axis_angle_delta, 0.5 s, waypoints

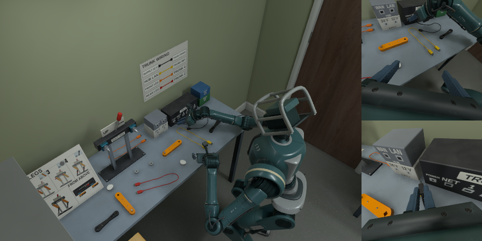R 662 -220 69, 79 16 -60, 20 -98 0, 12. L 400 41 146, 40 -65 -64, -88 -46 -8, 110. Base. Camera 114 1048 1443, 28 -66 -70, -92 -38 -1

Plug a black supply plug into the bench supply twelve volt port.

right position: 1.4 7.3 -0.2; rotation: 0.00 0.00 -1.00 29.2; gripper: 0.1
left position: 0.0 0.0 0.0
base: 0.0 0.0 0.0
